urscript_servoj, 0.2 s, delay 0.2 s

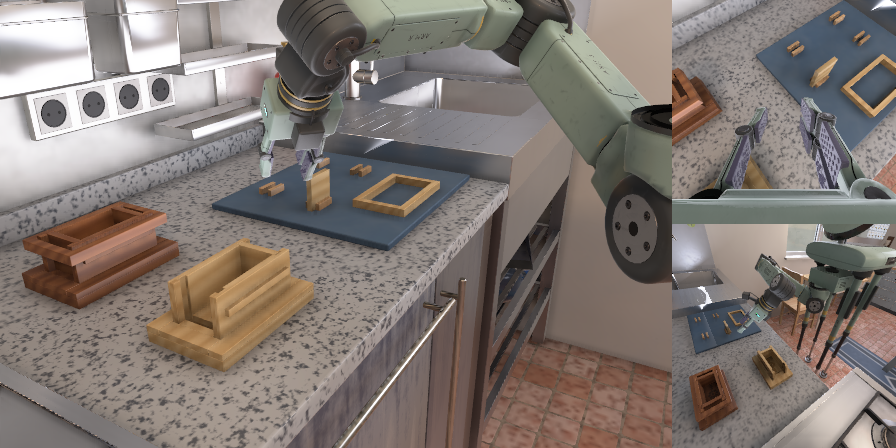R joints 51 116 -72 122 -98 106 109, 699 13 138, 51 -41 -75, -63 -77 -1, 42. Torso joints 591. Base. Camera 254 624 375, 47 -79 -40, -86 -51 -1
servoj([0.8894, 2.0189, -1.2653, 2.1369, -1.7034, 1.8418, 1.9105])
rq_move(165)
set_torso([0.591])
set_base([0.000, 0.000, 0.0000])

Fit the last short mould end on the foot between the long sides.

servoj([0.8726, 2.0288, -1.3857, 1.9110, -1.6788, 1.9783, 2.0873])
set_base([0.000, 0.000, 0.0001])
